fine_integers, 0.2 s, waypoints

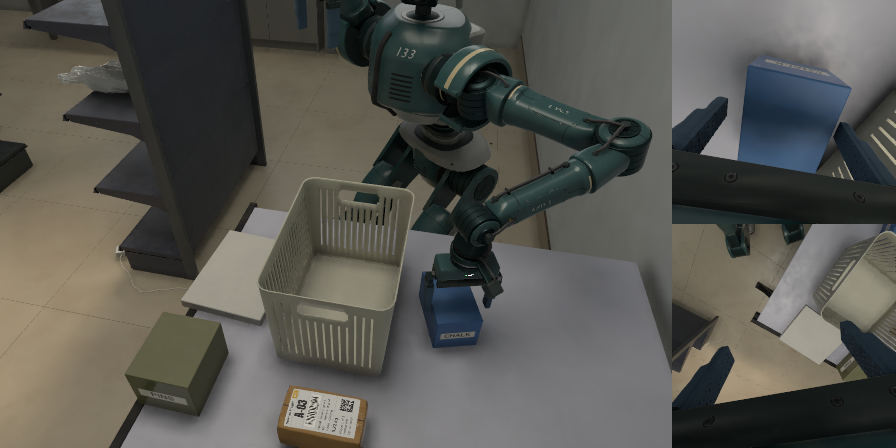R 348 55 1215, 0 0 -100, 0 100 0, 110. L 298 495 803, 0 0 -100, 88 -47 0, 110. Camera 827 903 1567, -39 -64 -66, -85 53 -1
34783,5456,121480,-22,31409,8,11000,29772,49481,80329,26897,16203,67,11000

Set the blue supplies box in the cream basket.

34796,5436,121482,-9,31413,4,11000,29737,49499,77139,26950,16242,39,11000
